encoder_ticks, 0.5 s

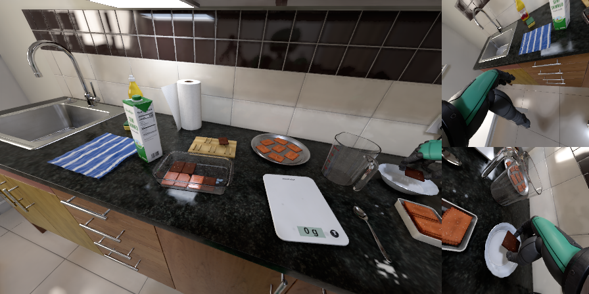R joints 95 113 -83 71 122 -67 -84, 305 -738 989, 17 -30 -94, 87 49 1, 24, tips 15 20 125, 15 73 125, 7 44 66, -10 42 59, -22 41 54. L joints -36 74 89 123 92 -98 17, 351 426 1137, 0 0 -100, -100 0 0, 96, tips 15 12 123, 21 -106 124, 4 -106 125, -13 -107 122, -28 -104 102. Torso joints 225. Base. Head -19 25. Camera 154 -30 1295, 78 -29 -55, -32 -95 5
3131,3336,1109,2853,3435,1287,1094,24,15,20,125,15,73,125,7,44,66,-10,42,59,-22,41,54,1640,2895,3062,3446,3096,939,2246,96,15,12,123,21,-106,124,4,-106,125,-13,-107,122,-28,-104,102,225,0,0,2048,1837,2336

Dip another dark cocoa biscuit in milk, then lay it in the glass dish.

3190,3509,1134,3109,3483,1151,994,9,16,27,124,16,66,124,7,44,66,-10,42,59,-21,41,54,1639,2894,3061,3446,3095,940,2246,96,15,12,123,21,-106,124,4,-106,125,-13,-107,122,-28,-104,102,226,0,0,2048,1837,2336
